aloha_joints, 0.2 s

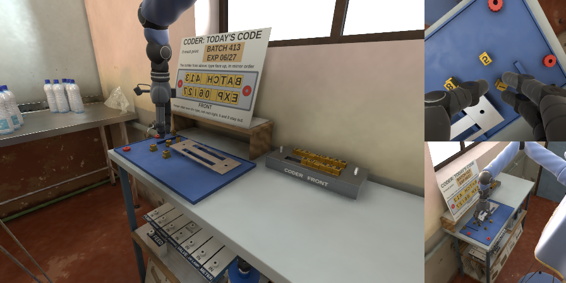R joints 102 18 -106 114 -68 5 129, 629 77 80, -1 11 -99, 55 83 9, 18, tips 0 -21 176, 15 19 178, -15 20 178. Torso joints 636. Base. Camera 313 -606 320, 58 73 -36, 78 -63 -2
[1.784, 0.318, -1.844, 1.991, -1.190, 0.095, 2.250, 0.12, 0.000, -0.021, 0.176, 0.015, 0.019, 0.178, -0.015, 0.020, 0.178, 0.636, 0.000, 0.000, 0.000]

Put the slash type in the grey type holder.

[1.764, 0.301, -1.850, 1.948, -1.179, 0.085, 2.224, 0.12, 0.000, -0.021, 0.176, 0.015, 0.020, 0.178, -0.015, 0.019, 0.178, 0.636, 0.000, 0.000, 0.000]
